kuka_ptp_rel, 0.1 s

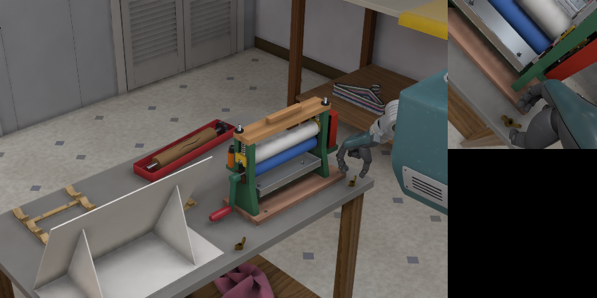R joints 45 69 -81 94 45 -24 36, 503 -326 50, 0 0 -100, 97 23 0, 36, tips 15 21 124, 24 72 126, 7 73 125, -10 40 66, -21 39 60. Torso joints 798. Base. Camera -491 1057 1116, 64 -57 -51, -67 -74 -1

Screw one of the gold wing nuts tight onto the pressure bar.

PTP_REL {A1 -0.60, A2 -0.76, A3 -0.12, A4 -1.28, A5 -0.19, A6 0.95, A7 -0.33}
GRIP(28.7)
SET_thumb({thumb_x 0.0, thumb_y 1.2, thumb_z 0.0})
SET_index({index_x 0.0, index_y -2.3, index_z 0.0})
SET_middle({middle_x 0.0, middle_y -2.3, middle_z 0.0})
